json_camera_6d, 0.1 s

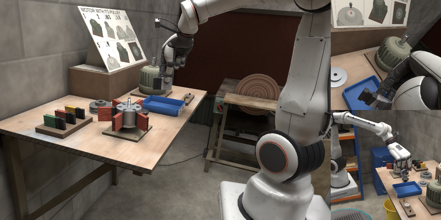R 2 -130 1008, -17 93 32, -21 -35 91, 6, tips 21 52 176, 34 78 179, 9 79 177, -15 60 79, -31 59 72. Base. Camera 1185, 8 -93 -35
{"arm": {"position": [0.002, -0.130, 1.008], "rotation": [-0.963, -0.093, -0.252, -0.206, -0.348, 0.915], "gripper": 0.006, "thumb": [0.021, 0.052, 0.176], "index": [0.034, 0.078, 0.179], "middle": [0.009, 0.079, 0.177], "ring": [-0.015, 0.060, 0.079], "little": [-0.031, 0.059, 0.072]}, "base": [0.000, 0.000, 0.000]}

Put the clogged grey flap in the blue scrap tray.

{"arm": {"position": [0.004, -0.104, 1.040], "rotation": [-0.966, -0.087, -0.242, -0.196, -0.363, 0.911], "gripper": 0.000, "thumb": [0.024, 0.083, 0.164], "index": [0.030, 0.061, 0.172], "middle": [0.008, 0.065, 0.170], "ring": [-0.015, 0.061, 0.079], "little": [-0.031, 0.059, 0.072]}, "base": [0.000, 0.000, -0.001]}
